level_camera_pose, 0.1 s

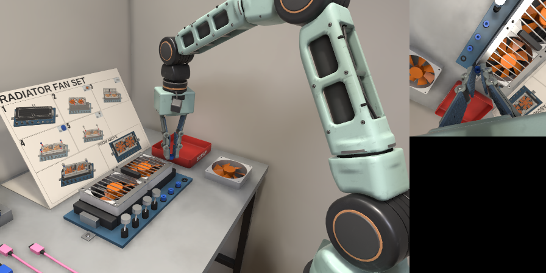R -59 397 747, 0 100 1, -91 0 -41, 13. Base. Camera 505, 4 42 91, 100 -9 0
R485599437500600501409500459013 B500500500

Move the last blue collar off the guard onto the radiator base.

R489597437500600500409500459009
